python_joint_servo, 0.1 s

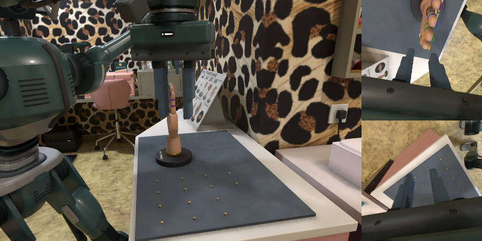R joints 113 31 -94 76 -73 103 -44, 521 -179 300, 0 0 -100, -100 0 0, 27. L joints 136 53 -110 109 120 -105 -12, 373 260 320, -5 11 -99, -91 -42 0, 25. Torso joints 376. Base. Camera 626 -512 386, -27 92 -29, 96 27 -3
right.servo_j([1.973, 0.547, -1.643, 1.320, -1.266, 1.790, -0.775])
right.gripper.move(0.027)
left.servo_j([2.376, 0.927, -1.916, 1.902, 2.088, -1.837, -0.207])
left.gripper.move(0.025)
torso.move(0.376)
base.move(0.000, 0.000, 0.000)

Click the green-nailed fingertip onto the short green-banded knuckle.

right.servo_j([1.973, 0.547, -1.643, 1.319, -1.266, 1.789, -0.776])
left.servo_j([2.359, 1.089, -1.924, 1.923, 1.993, -1.866, -0.324])
left.gripper.move(0.065)
